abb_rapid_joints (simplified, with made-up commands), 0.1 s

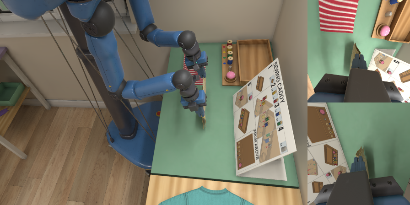R joints 8 -11 129 2 -100 83, 411 -254 139, 31 0 -95, -95 0 -31, 2. L joints -43 3 114 -12 -103 128, 410 -27 137, 31 -1 -95, 95 0 31, 2. Torso joints 693. Base. Camera 431 -854 1026, -21 58 -79, 98 15 -15
T_ROB_R: MoveAbsJ [8.2,-11.0,129.2,2.5,-100.4,82.5], v10, fine, tool0;
T_ROB_R: g_MoveTo 2.0;
T_ROB_L: MoveAbsJ [-42.7,2.9,114.3,-11.8,-103.1,128.3], v10, fine, tool0;
T_ROB_L: g_MoveTo 2.3;
Set_torso [693.0];
Set_base [0.0,0.0,0.0];

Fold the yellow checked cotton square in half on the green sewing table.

T_ROB_R: MoveAbsJ [8.4,-13.9,126.8,2.5,-96.3,82.2], v200, fine, tool0;
T_ROB_R: g_MoveTo 0.0;
T_ROB_L: MoveAbsJ [-43.5,0.9,112.1,-11.1,-100.4,130.2], v150, fine, tool0;
T_ROB_L: g_MoveTo 5.6;
Set_base [0.1,0.1,0.0];
